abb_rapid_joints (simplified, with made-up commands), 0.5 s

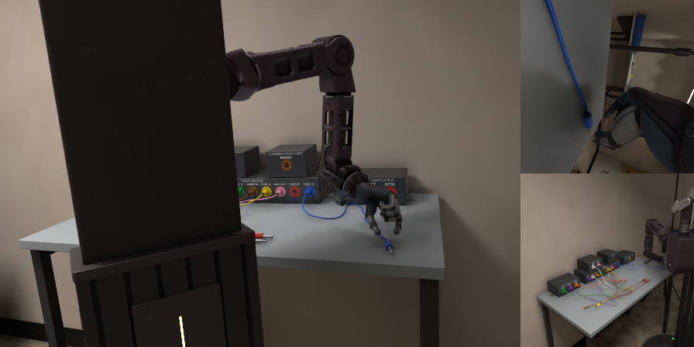R joints -21 105 -65 108 -98 63 -60, -45 -494 40, -66 41 -63, -52 -85 0, 15, tips 12 20 105, 13 59 105, 5 37 62, -8 34 56, -18 33 50. Torso joints 646. Base. Camera -755 115 363, 90 -40 -19, -42 -90 -8
MoveAbsJ [-21.2,105.4,-65.3,107.9,-97.8,62.9,-60.4], v10, fine, tool0;
g_MoveTo 15.0;
Set_thumb [12.2,20.1,104.6];
Set_index [12.7,58.6,105.4];
Set_middle [5.1,36.8,62.3];
Set_ring [-8.1,34.0,55.6];
Set_little [-18.3,32.7,50.2];
Set_torso [646.2];
Set_base [0.0,0.0,0.0];

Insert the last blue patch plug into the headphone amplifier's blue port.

MoveAbsJ [-21.5,99.5,-63.5,103.5,-100.0,65.1,-59.6], v60, fine, tool0;
g_MoveTo 15.5;
Set_thumb [12.2,20.5,104.9];
Set_index [12.6,58.2,105.4];
Set_middle [5.3,36.4,62.1];
Set_little [-18.2,32.7,50.2];
Set_base [0.0,-0.1,0.0];
